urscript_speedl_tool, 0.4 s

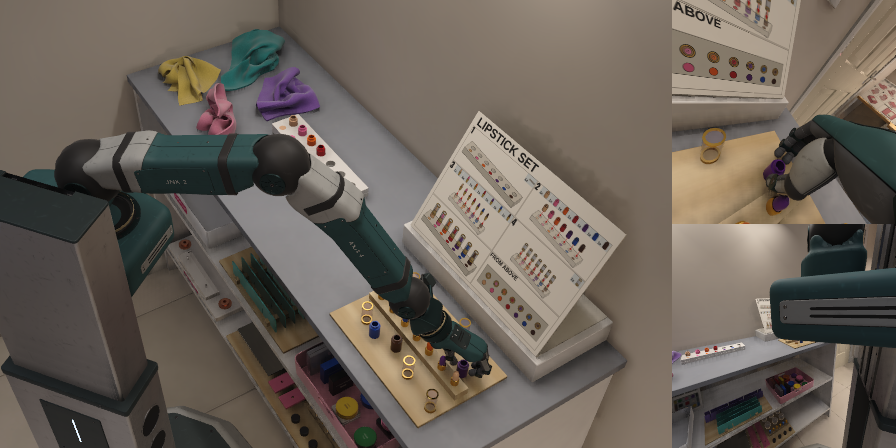R 271 1358 964, 6 98 16, 92 1 -40, 25, tips 15 27 124, 23 67 125, 6 67 125. Base. Camera 1401, 1 71 70, 100 -1 0

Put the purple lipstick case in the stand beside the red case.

speedl(in_tool([0.000, 0.000, 0.003, 0.00, 0.00, 0.00]), a=5)
rq_move(211)
set_thumb([-0.001, 0.009, 0.000])
set_index([0.001, -0.013, 0.000])
set_middle([0.000, -0.013, 0.000])
set_base([0.000, 0.000, 0.000])
